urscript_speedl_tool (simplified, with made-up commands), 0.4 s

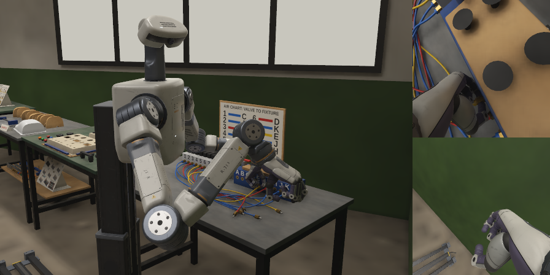R 216 412 979, 0 100 0, 98 0 -20, 16, tips 17 25 106, 17 69 108, 6 44 74, -10 41 66, -22 40 60. L 281 699 1845, 39 87 -31, 63 -50 -59, 1, tips 18 -35 106, 19 -58 107, 7 -45 63, -10 -43 56, -22 -42 51. Base. Camera 728, 0 22 97, 100 0 0

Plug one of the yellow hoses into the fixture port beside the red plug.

right: speedl(in_tool([0.000, 0.000, 0.000, 0.00, 0.00, 0.00]), a=5)
right: rq_move(212)
right: set_thumb([0.000, 0.000, 0.000])
right: set_index([0.000, 0.000, 0.000])
right: set_middle([0.000, 0.000, 0.000])
right: set_ring([0.000, 0.000, 0.000])
right: set_little([0.000, 0.000, 0.000])
left: speedl(in_tool([0.013, 0.002, 0.002, -0.01, 0.00, -0.05]), a=5)
left: rq_move(255)
left: set_thumb([0.000, 0.000, 0.000])
left: set_index([0.000, 0.000, 0.000])
left: set_middle([0.000, 0.000, 0.000])
left: set_ring([0.000, 0.000, 0.000])
left: set_little([0.000, 0.000, 0.000])
set_base([0.000, 0.000, 0.000])
